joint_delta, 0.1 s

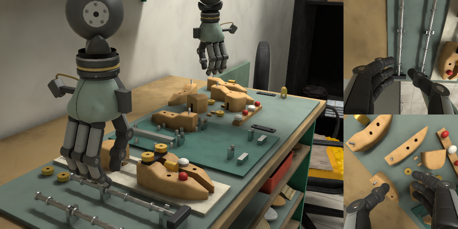R joints 103 36 -118 75 -75 12 -21, 618 -323 1033, 0 -6 -100, -86 51 -3, 45, tips 0 -32 145, 23 31 147, 0 31 147, -23 31 147. L joints 126 70 -136 118 -73 5 -137, 425 397 1038, 0 0 -100, -2 -100 0, 26, tips 0 23 145, 23 -21 147, 0 -21 147, -23 -21 147. Torso joints 848. Base. Camera 52 790 1320, 51 -79 -34, -84 -54 1

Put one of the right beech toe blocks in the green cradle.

R501520477443504512675501t500499500i500500500m500500500r500500500 L501500500500499501500500t500500500i500500500m500500500r500500500 T499 B500500500
